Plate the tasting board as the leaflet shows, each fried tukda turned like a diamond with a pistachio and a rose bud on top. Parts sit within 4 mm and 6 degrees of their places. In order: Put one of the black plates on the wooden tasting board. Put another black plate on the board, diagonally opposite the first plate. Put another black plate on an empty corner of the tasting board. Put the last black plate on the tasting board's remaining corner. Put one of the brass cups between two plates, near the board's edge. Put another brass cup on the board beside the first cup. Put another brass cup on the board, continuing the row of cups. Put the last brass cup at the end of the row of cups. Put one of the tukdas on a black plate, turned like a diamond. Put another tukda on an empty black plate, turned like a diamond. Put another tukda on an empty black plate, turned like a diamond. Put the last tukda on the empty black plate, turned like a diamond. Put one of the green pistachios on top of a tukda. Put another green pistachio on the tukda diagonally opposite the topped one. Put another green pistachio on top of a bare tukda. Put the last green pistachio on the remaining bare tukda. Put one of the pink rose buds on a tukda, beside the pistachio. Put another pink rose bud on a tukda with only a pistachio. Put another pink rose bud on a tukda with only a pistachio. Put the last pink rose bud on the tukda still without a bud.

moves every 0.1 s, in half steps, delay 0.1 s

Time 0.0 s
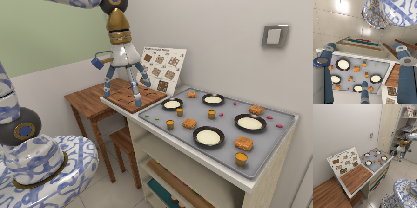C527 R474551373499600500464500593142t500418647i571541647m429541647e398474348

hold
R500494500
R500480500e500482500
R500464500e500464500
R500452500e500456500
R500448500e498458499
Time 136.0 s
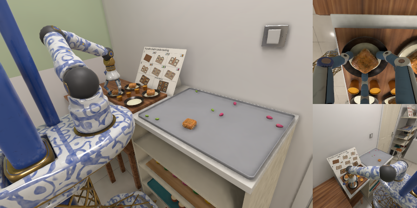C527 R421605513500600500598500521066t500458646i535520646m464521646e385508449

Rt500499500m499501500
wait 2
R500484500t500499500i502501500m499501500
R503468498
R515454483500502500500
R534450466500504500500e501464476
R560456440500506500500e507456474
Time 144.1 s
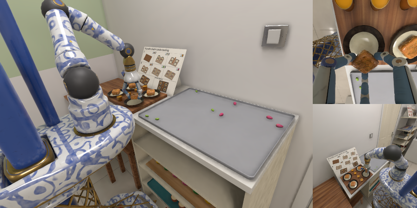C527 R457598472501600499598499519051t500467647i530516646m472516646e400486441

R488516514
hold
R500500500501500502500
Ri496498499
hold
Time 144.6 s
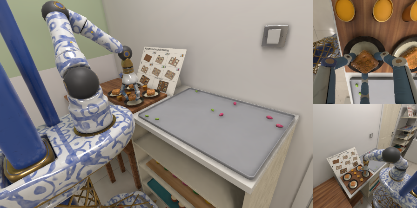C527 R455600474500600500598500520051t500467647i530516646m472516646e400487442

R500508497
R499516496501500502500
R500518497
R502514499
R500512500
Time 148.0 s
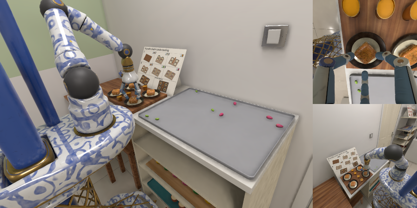C527 R457597469500600501596500529050t500468647i529517646m471516647e403482438

R538498435499444498500t500512500i490494500m510494500
R542502424499428498500t500512500i490494500m510494500e560462476
R542508418499420498500t500505500i490495500m510495500
R544516420499418498500t500505500i496498500m505498500
R541522429498430497500t500501500i498499500
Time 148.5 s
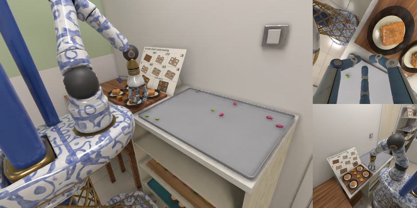C527 R468599449499600501560500580021t500481647i516509647m484509647e421472431

R533526441498446497500t500505499i496498498m504498498
R522530457499462498500t500502500i498499500m502499500
R515532473500478500500t500502499i497498499m503498499
R507522487500490500500t500503498i496497498m505497498
Rt500499500i500500501m499500500
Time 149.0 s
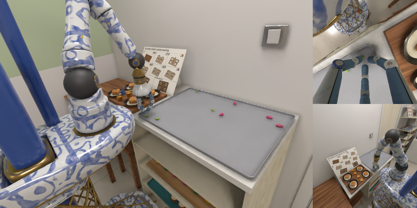C527 R473606439500600500532500595013t500485646i513507645m488507646e434472432

hold
hold
R511504494e502506509
R517508486499500498500e513508513
R516516488e521510514
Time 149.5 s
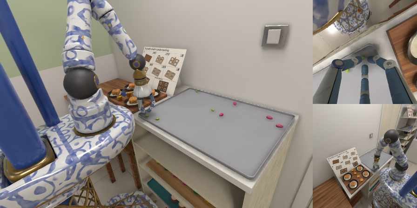C527 R475607438500600500532500595016t500484646i514508647m486508646e435473433

R508520494
R503518498
R502512499
R502506499
R500502500
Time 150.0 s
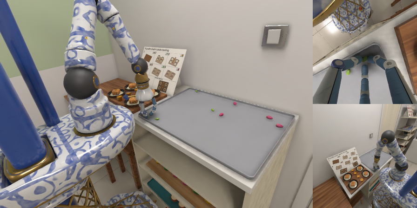C527 R476611437501600500532500595016t500484646i514508647m486508646e439475436

hold
hold
Rt500502501i497498500m501499501
Rt500504501i495497500m503498501
Rt500505500m504498500
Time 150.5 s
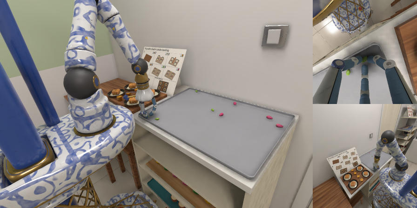C527 R476611437501600500532500595014t500485647i512507647m487508647e439475436

Rt500500499i499499499m505497499
Rt500499499m505497500
Rm504498500
Rm504498500
Rt500503499i497498499m501499499
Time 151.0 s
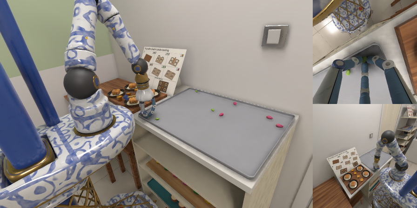C527 R476611437501600500532500595009t500485647i511507647m492505647e439475436

hold
hold
Rt500502499
Ri499499499
R507500502
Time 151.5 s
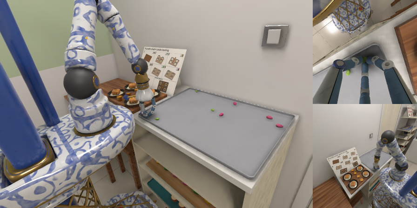C527 R476611437501600500532500595008t500486646i510506647m492505647e439475436

R515500503
R521500504
R524500504
R527500505
R527500505
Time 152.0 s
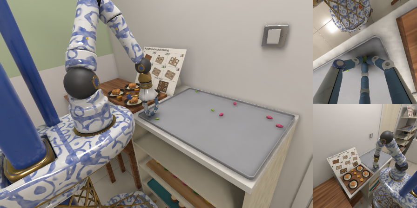C527 R481611438500600500532500595007t500486646i510506646m492504646e442477438

R524500504
R520500502
R512500503
hold
hold
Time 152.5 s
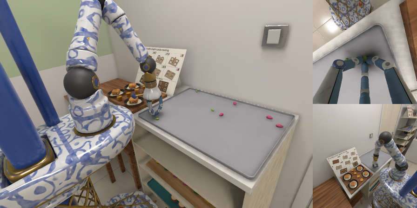C527 R485611439500600500532500595007t500486646i510506646m492504646e443478439

hold
Rt500501500i499499500
Rt500499500i499500500
R500498500i501501500m499501500
Rt500498500i502501500m498501500
Rt500498500i503501500m497502500
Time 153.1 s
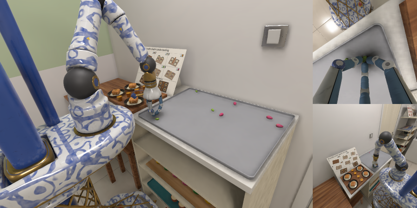C527 R485610439501600500532500595009t500485646i511507646m492505646e443478439

Rt500496500i504502500m494503500
Rt500495500i506503500m491505500
hold
hold
hold
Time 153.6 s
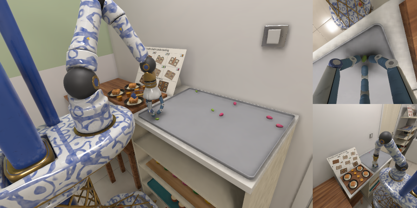C527 R485610439501600500532500595024t500479646i517510646m483510646e443478439

hold
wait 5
R502492499
R502484499
R499486498
hold
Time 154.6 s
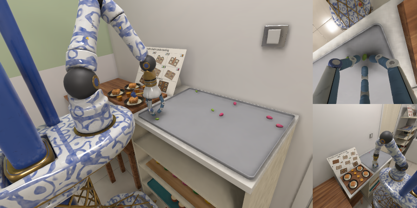C527 R485608439501600500532500595025t500479646i518510646m482510646e442476437

hold
hold
R505490506500498500500t500504500i496498500m504498500
R513478513500494500500
R528472526500486500500t500504500e488500504
R547470540502478499500i498499499e497508512
